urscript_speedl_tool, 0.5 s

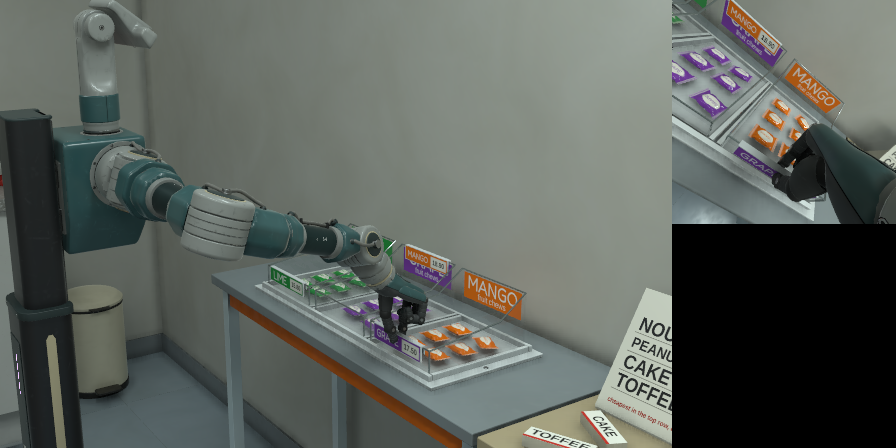R 112 658 1624, 0 100 0, 84 -1 54, 1, tips 15 33 125, 16 53 126, 6 44 71, -10 40 63, -22 39 57. Base. Camera 713, 0 26 97, 100 1 0

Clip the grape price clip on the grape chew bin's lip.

speedl(in_tool([0.005, 0.000, -0.069, 0.00, 0.00, 0.00]), a=5)
rq_move(255)
set_thumb([0.000, 0.000, 0.000])
set_index([0.001, 0.002, 0.000])
set_middle([0.000, 0.000, 0.000])
set_ring([0.000, 0.000, -0.003])
set_little([0.002, 0.002, -0.001])
set_base([0.000, 0.000, 0.000])
